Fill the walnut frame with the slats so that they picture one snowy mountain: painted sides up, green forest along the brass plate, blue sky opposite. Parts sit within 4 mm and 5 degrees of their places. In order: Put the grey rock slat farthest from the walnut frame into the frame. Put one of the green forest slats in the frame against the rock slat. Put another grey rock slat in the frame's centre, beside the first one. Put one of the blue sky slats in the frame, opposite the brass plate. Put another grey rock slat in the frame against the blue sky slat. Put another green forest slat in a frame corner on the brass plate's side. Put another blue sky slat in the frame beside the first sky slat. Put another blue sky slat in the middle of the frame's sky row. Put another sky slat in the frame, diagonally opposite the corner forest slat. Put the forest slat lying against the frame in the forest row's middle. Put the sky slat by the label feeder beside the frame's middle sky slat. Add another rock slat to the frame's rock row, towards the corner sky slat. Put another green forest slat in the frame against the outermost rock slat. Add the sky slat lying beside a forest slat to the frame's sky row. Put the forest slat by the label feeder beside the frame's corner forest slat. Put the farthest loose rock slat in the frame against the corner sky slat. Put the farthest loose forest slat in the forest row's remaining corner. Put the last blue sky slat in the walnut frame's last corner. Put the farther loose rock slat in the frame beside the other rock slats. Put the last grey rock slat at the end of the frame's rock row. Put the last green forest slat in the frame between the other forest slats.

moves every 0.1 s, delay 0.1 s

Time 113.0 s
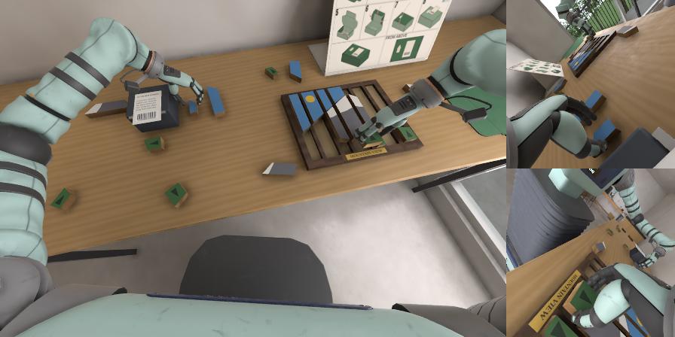C566 R579595314504600501402504480041t513512605i520565605m505565605e628533256 L451600351500600500402500479033t512484604i520438605m506438605e394562284

R499507499 L500507499t500488500i500512500m500511500
R499506502e497502507 L500503499t500489500i500510500m500511500
R499504504 Lt501497499i500501499m500501500e501498501
R499503503 Lt501491497i499503498m499501498
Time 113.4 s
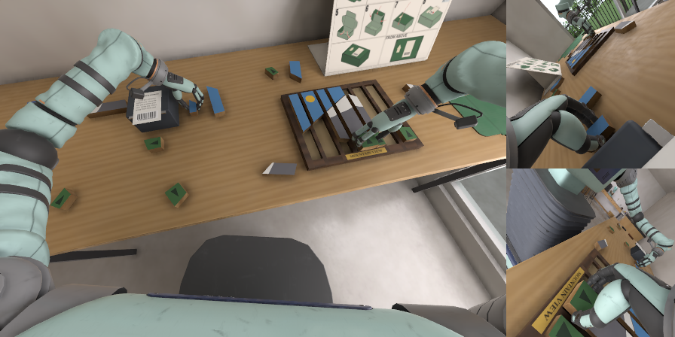C566 R579599314504600502402504482041t513512605i520565605m505565605e628534256 L451604351500600500402500479018t512477605i520446606m506446605e395565284

R499502500 L499500499t502485494i499505497m499504497
R497500499 Li499507498
R496499498 Lt502485496i499508498m500507498
R498499499500500501500 Lt501486496i499509498
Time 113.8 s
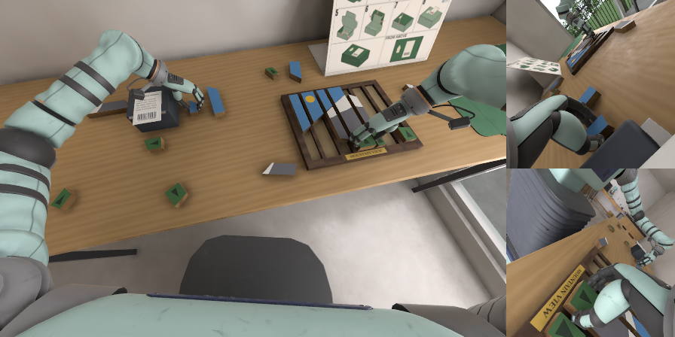C566 R578600315504600502402504482041t513512605i520565605m505565605e627534257 L451604351500600500402500479017t513475604i520445605m505445604e394564284

R500499499499500503500t501513498i500494499m500494498
R500499499499500503500t500505500i500498500m500498500
R500499498500500502500t500499500i500501500m500501500
Ri500502500m500502500
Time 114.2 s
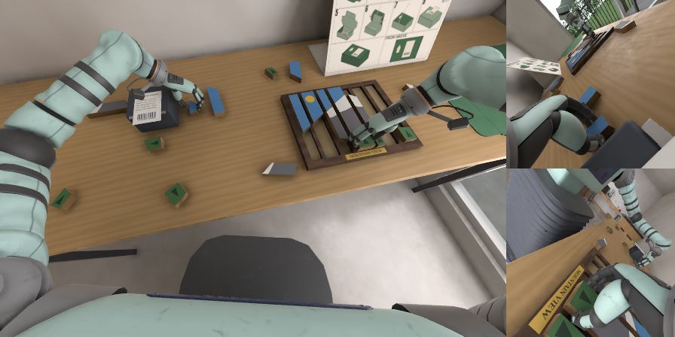C566 R578600315501600501402501482042t512511605i520565605m505565605e627535257 L451604351500600500402500479017t512475604i520446605m506445605e394564284

R500498499t500499500i500502500m500502500
Rt500498500i500503500m500503500
Rt500496500i500504500m500504500
hold
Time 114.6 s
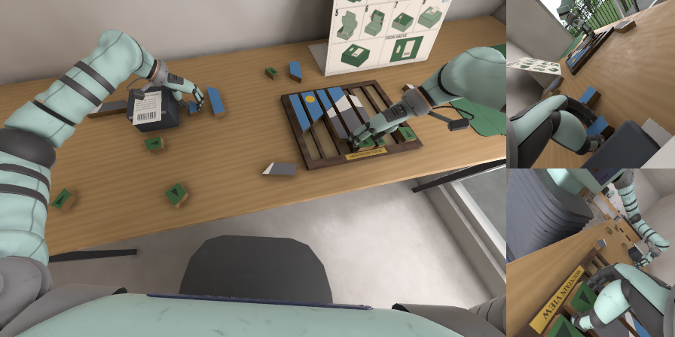C566 R578600314500600501402500481046t512509605i520567605m505568605e628535257 L451604351500600500402500479017t512475604i520446605m506445605e394564284

R500499499t500496500
hold
Rt501496500 L500496499
R500496499t501495500 L500481499
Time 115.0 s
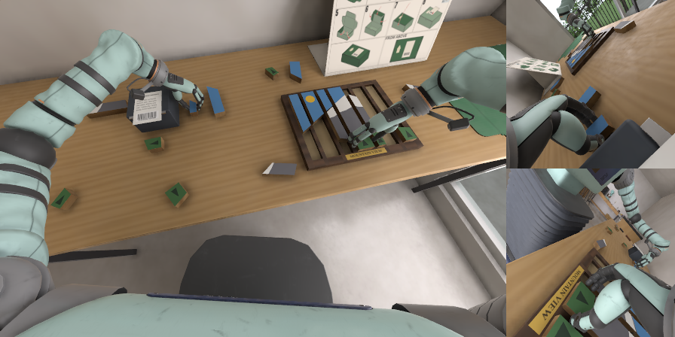C566 R578600314500600501402501482050t512508605i520571605m505571605e628535257 L451604351500600500402500479017t512475604i520446605m506445605e395564284

R500492499 L500468499500496500500
R501483499t500496499 L500476499500478500500
R499476499500499500500t500500499i500501500m500502500 L500490498500459501500
R490478501500496500500t500502500m500501500 L499497498500451500500
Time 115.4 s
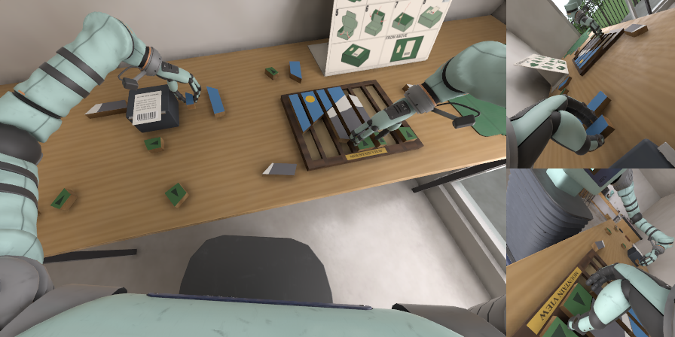C566 R578597314500600501402500481054t513504605i520571605m505571605e628534256 L451596351500600500406500465017t512475604i520446605m506445605e391559282

R481484505500492500500i500501500 L499499499501449499500
R472491509499489500500t499502500 L500499499501449500500
R464497512499488500500 L501499499500449500500
R458499514500487500500 L501499500500449500500
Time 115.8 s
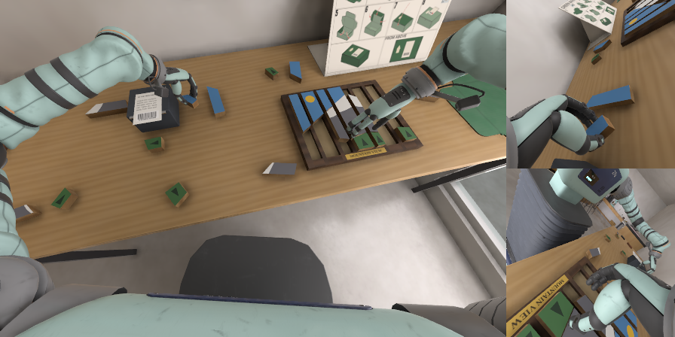C566 R571590317500600500404500471054t513505604i520571605m505572605e624533263 L451595351499600499456499410017t512475604i520446605m506445605e387553279

R455498514500486500500e470506538 L500498500501449500500
R454498513501487500500e466506538 L500498499501448501500
R454498513501487500500e463506535 L500498498500448501500
R455499513500487501500 L500498499500449502500t503486496
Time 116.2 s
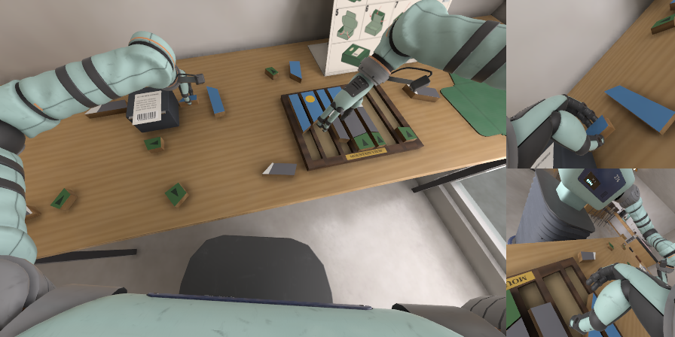C566 R551590323500600500412500452053t512506604i520572605m505572605e612536278 L451595351501600499532499405017t512475604i521446605m506445605e395552287

R456499513500487501500e457513530 L503496501500452502500
R462500511501487500500e459517525 L515487507499465500500
R471501509501487500500e464517519 L528480515498479499500e547473523
R482503505501491500500e474514512 L538486520498483498500e556473521
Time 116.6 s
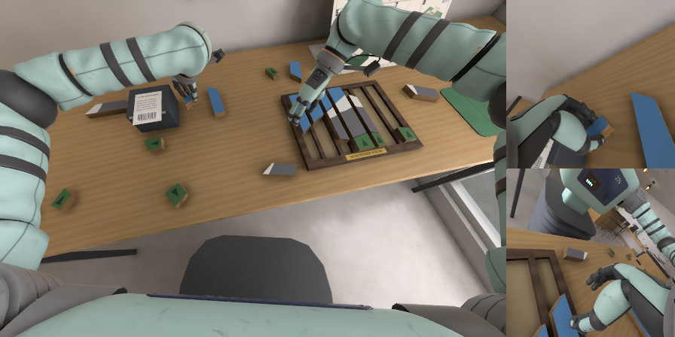C566 R533591329500600499424500435053t512506604i520572605m505572605e595541291 L453594352502600500584498447017t513476604i521446605m506445605e411545297

R491505501501495500500e485509506 L540495521498483497500e561488516
R497503499 L530500515499488497500
L517504507500493498500
L506503502
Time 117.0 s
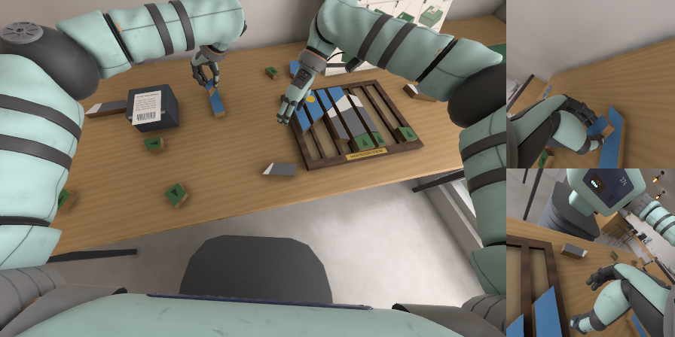C566 R527592331500600500431500428053t512506604i520572605m505572605e587544294 L468591361506600497595494468017t513476604i521446605m506446605e432538304

L501501499
hold
hold
hold
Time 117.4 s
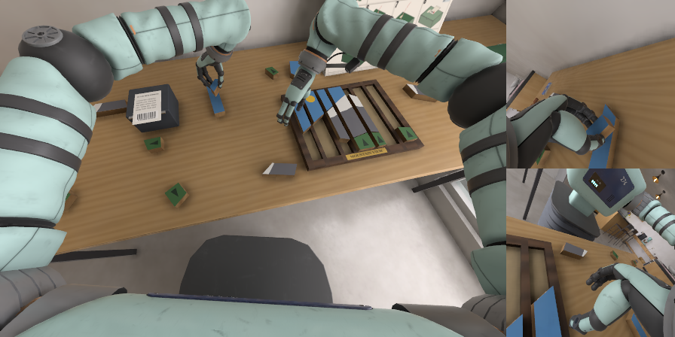C566 R527592331500600500431500428053t512506604i520572605m505572605e588544294 L470592362507600498595493470017t513476604i521446605m506446605e436539304

R500499499
B500499501
B500495502
B500489504
B500482507
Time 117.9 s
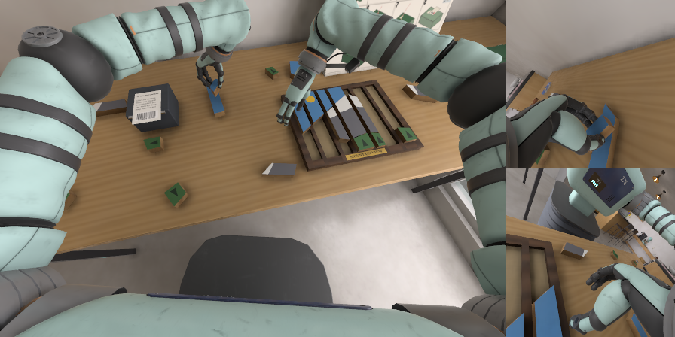C566 R528592331501600500431500428053t512506604i520572605m505572605e588544294 L471592362507600498595493470017t513476604i521446605m506446605e436539304

B500476509
B500471511
B501465513
B501460515
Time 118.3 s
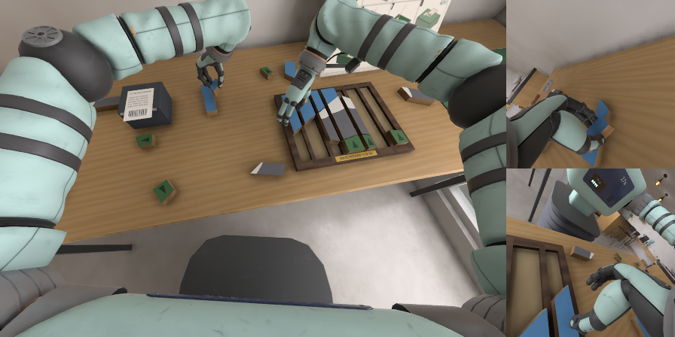C566 R527592331500600500431500428053t512506604i520572605m505572605e586544294 L471592362507600498595493470017t513476604i521446605m506446605e434539305

L501498499 B501455517
B501450519
B501446521
B501442522
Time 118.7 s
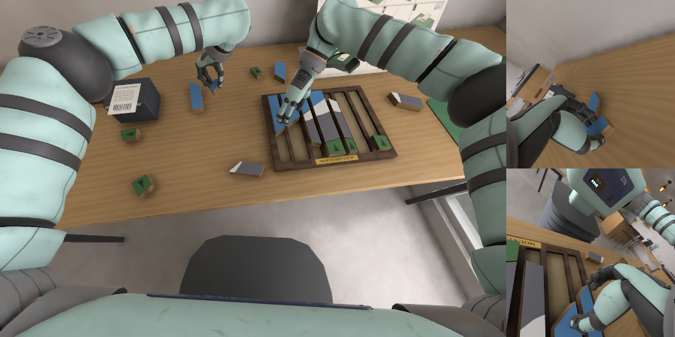C566 R527592331500600500431500428053t512506604i520572605m505572605e586544293 L470592362507600498595493470017t513476604i521446605m506446605e434539305

B501439523
B501436525
B501433526
B502431526
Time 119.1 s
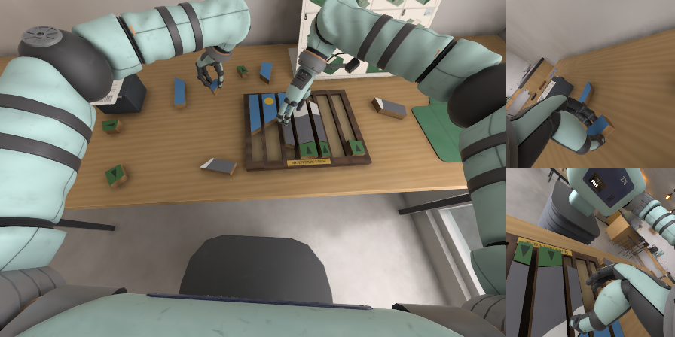C566 R527592331500600500431500428053t512506604i520572605m505572605e585544293 L470592362507600498595493470017t513476604i521446605m506446605e433539305

B502429526
B502428527
B502428528
B502428528
